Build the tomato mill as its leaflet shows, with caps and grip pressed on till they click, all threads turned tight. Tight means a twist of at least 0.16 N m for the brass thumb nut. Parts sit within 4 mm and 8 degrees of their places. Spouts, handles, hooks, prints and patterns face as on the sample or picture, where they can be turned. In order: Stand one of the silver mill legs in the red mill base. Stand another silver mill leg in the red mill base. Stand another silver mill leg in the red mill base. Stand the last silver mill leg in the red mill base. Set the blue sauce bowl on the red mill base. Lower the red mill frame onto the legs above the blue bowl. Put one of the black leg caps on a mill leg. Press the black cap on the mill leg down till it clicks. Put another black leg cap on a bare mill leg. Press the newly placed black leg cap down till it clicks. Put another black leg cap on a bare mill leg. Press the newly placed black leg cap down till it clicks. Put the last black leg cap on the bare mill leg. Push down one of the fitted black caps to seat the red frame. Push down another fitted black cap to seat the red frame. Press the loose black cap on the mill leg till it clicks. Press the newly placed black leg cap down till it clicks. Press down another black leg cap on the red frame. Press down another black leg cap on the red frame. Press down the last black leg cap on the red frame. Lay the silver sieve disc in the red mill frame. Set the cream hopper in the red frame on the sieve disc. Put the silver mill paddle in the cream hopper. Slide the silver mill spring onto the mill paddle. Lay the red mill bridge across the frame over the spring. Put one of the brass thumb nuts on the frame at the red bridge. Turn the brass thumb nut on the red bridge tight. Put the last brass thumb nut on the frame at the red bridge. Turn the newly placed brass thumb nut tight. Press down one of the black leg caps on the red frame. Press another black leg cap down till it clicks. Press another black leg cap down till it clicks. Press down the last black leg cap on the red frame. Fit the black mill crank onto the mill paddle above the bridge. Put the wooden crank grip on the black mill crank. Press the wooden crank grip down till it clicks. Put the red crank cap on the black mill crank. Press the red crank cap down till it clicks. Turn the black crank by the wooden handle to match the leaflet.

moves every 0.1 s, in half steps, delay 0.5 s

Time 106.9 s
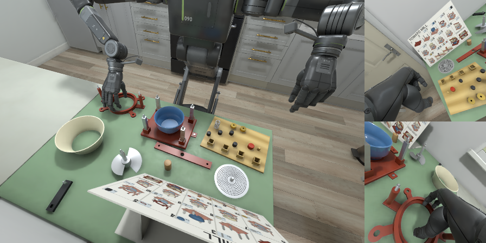C550 R431633390501600500481500402070t515502625i521574625m504600626r488583621l471607600e388548466 L585583340500600500533500594017t515476624i515430626m507457574r490460566l478461560e650543416

Ri500495500r500495500
Rt500503500i500495500r500495500
Ri500495500r500495500
Ri500495500r500496500
Rt500503500i500495500r500496500
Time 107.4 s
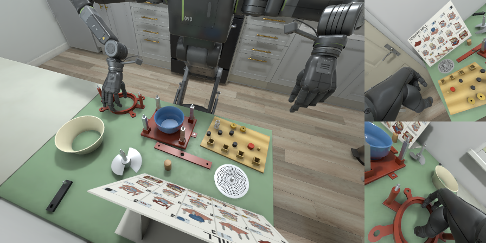C550 R431633390501600500481500402063t515506625i521567625m504600626r488576621l471607600e388548466 L585583340500600500533500594017t515476624i515430626m507457574r490460566l478461560e650543416

Ri500495500r500496500
Rt500503500i500494500r500496500
Rt500503500i500494500r500496500
Rt500504500i500495500r500496500
Rr500496500
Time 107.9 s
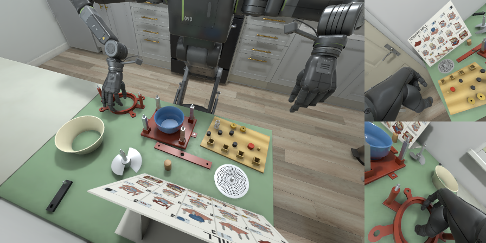C550 R431633390501600500481500402056t515509625i521559626m504600626r488569621l471607600e388548466 L585583340500600500533500594017t515476624i515430626m507457574r490460566l478461560e650543416

Rt500504500r500496500
Rt500504500r500496500
Rt500504500r500496500
Rt500505500r500496500
Rt499505500r500495500
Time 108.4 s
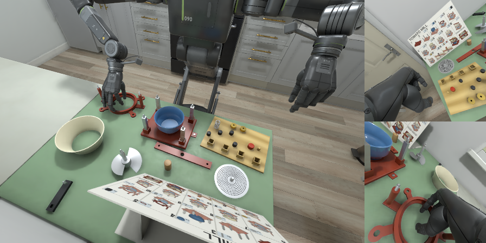C550 R431633390501600500481500402048t515513625i521552626m504600626r488562621l471607600e388548466 L585583340500600500533500594017t515476624i515430626m507457574r490460566l478461560e650543416

Rt499505500r500495500
Rt500505500r500495500
Rt500505500
Rt500505500
Rt500505500
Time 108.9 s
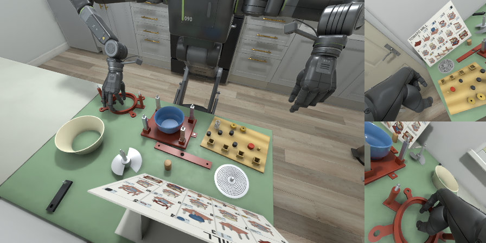C550 R431633390501600500481500402041t516519625i521550626m504600626r488556621l471607600e388548466 L585583340500600500533500594017t515476624i515430626m507457574r490460566l478461560e650543416

Rt500505500
Rt500505500
Rt500505500
R497498501t500505500
R493494503500496500500t500505500
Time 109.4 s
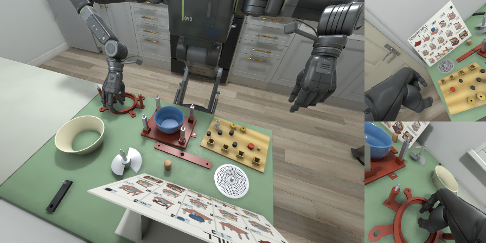C550 R431633390501600500481500402034t515526625i521550626m504600626r488551621l471607600e388548466 L585583340500600500533500594017t515476624i515430626m507457574r490460566l478461560e650543416

R487486506500492500500t500505500
R476476509500486500500t500505500
R468470511500482500500t500505500
R468472511500484500500t500506500
R476478509500486500500t501510497i500495498m500497500r500515500
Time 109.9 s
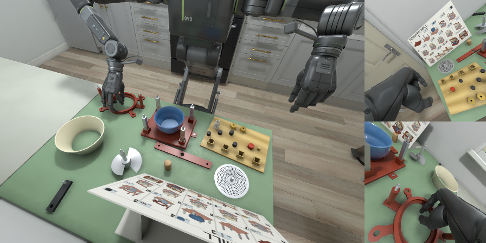C550 R431633390501600500481500402027t515534625i521550626m504600626r488551621l471607600e388548466 L585583340500600500533500594017t515476624i515430626m507457574r490460566l478461560e650543416

R488486504t502522490i499488495m500493500r500517500
Rt500502499i500499499m500497499r500498500l501497502
Rm500496499r500495500
Rm500495500r500495500
Rt501501500r500496500l500499501
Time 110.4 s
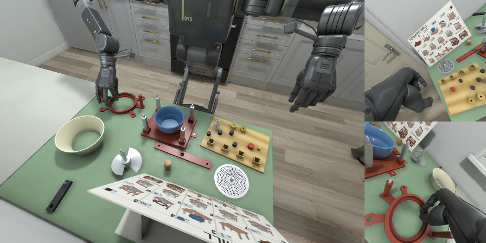C550 R425628392500600500493500400021t515540625i521551626m504600626r488551621l471607600e386544474 L585583340500600500533500594017t515476624i515430626m507457574r490460566l478461560e650543416

Rt501502500i500499500m500495501r500495500l500498502
Rt501497501i500506502m500499500r500494499l500499501
Rt500481503i501524504m500504500r502488491l501491504
Rt498465502i503538501m501511500r504482472l503464505
Rt501458500i502540498m502514500r503487455l507440485
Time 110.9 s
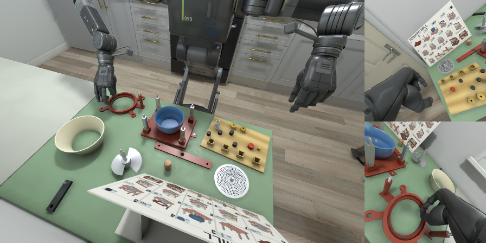C550 R424626392500600500495500400015t514542624i521552626m504593625r487557622l472604602e386543476 L585583340500600500533500594017t515476624i515430626m507457574r490460566l478461560e650543416

Rt502467498i501527497m502512500r501497457l506447460
Rt502475495i500518496r499505475l504472452
Ri500510498r499503491l501495470
Rt499493498l500501489
Rr500501497l500501497
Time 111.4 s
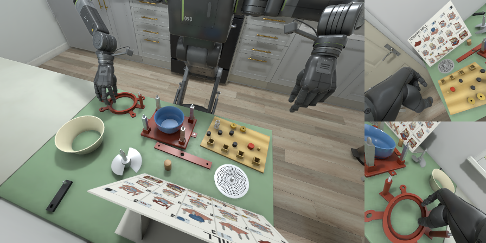C550 R424627392500600500495500400054t514519628i523580629m505597626r490537604l474580609e386543476 L585583340500600500533500594017t515476624i515430626m507457574r490460566l478461560e650543416

Rl500500498 Lt500504501i500495501m499500505
Lt500515502i502484502m499496521
Lt500527500i504473500m498475542
Lt500531498i507474499m498450546
Lt500524497i506479497m500443530
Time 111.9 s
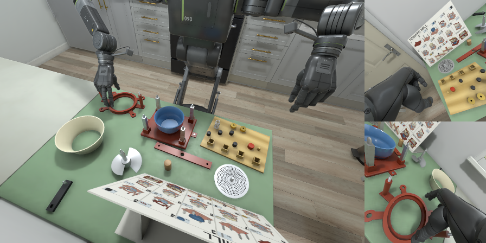C550 R424627392500600500495500400096t515488623i524605625m506606626r490538569l479539561e386543476 L585583340500600500533500594017t515476624i515430626m507457574r490460566l478461560e650543416

Li505489498m502463510
Lm502480500
hold
hold
Li500499500
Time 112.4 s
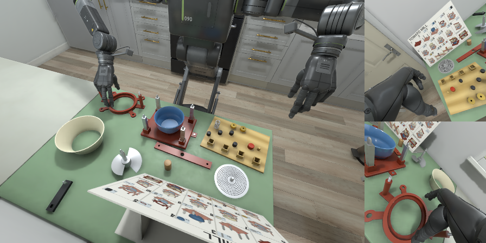C550 R424627392500600500495500400096t515488623i524605625m506606626r490540566l478539560e386543476 L585583340500600500533500594076t515504625i520402626m504425622r490460566l478461560e650543416

hold
R495496501500498500500t500505502i500495501m500495500 L493500503t500490502i500508501m500505500
R489490503500494500500t500510502i500489501m500490500e499500518 L479502508500502500500t500484501i500512501m500510499
R477478507500488500500t500511501i500489500m500489499e498502538 L457506516500504500500t500484501i500511500m500511499
R464466513500480500500t500512500m500489500 L430512528500506500500t500489500m500512500
R452456518500472500500t500510500i500493499m500488500 L408516536500508500500t500489500i500507499m500513500
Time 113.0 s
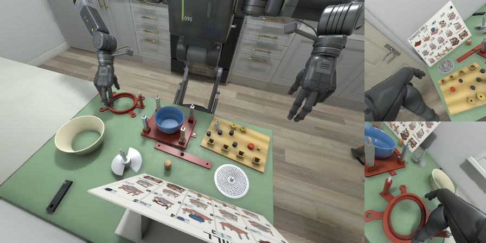C550 R424627392500600500495500400096t515488623i524605625m506606626r490540566l478539560e386543476 L585583340500600500533500594096t515512623i524394624m506394626r490460566l478461560e650543416

R444446520500466500500t500511500i500489500m500488500 L394518541500508500500t500486500i500511500m500513500
R441446521500466500500t500512500i500488500m500488500 L389520541500510500500t500487500i500513500m500512500
R446450519500466500500t500511500i500488500m500488500 L389522541500510500500t500490500i500512500m500512500
R457466516500472500500t500510500i500490500m500489500 L388522542500510500500t500498500i500510500m500510500e443482417
R473490510500482500500t500508500i500495500m500495500 L388520542500508500500t500499500i500505500m500505500
